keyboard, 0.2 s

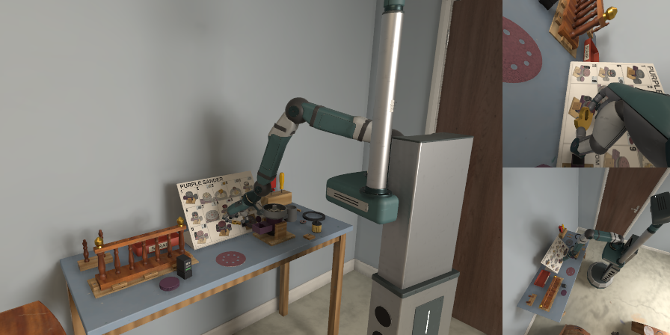R -66 596 1387, -1 90 44, -100 0 0, 25, tips 16 19 107, 17 73 107, 6 45 63. Base. Camera 684, 0 23 97, 100 0 0

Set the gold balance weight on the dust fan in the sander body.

> d11 r39 w25 e3 x15
